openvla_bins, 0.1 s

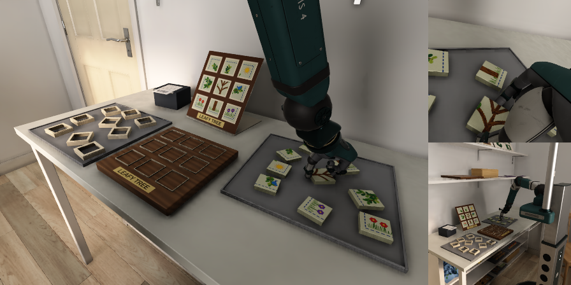R 264 75 540, -2 71 71, 100 -3 6, 31, tips 16 13 124, 15 73 125, 6 44 70. Camera 351, 2 -87 -50

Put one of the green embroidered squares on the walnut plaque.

128 128 128 110 107 109 44 128 128 128 128 128 128 128 128 127
